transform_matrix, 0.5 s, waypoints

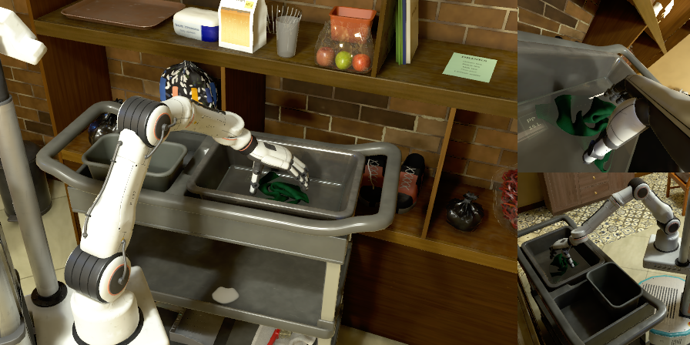R 679 343 876, 12 -3 -99, 97 -22 12, 136, tips 21 -16 175, 30 149 177, 6 149 178, -18 150 173, -40 147 146. Camera 1 -1003 1933, 34 76 -56, 92 -40 2
matrix: 0.218 0.969 0.119 0.679 0.976 -0.216 -0.028 0.343 -0.002 0.123 -0.992 0.876; gripper: 0.136; thumb: 0.021 -0.016 0.175; index: 0.030 0.149 0.177; middle: 0.006 0.149 0.178; ring: -0.018 0.150 0.173; little: -0.040 0.147 0.146

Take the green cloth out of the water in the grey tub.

matrix: 0.218 0.969 0.119 0.680 0.976 -0.216 -0.029 0.344 -0.002 0.122 -0.992 0.872; thumb: 0.021 -0.015 0.175; index: 0.030 0.148 0.177
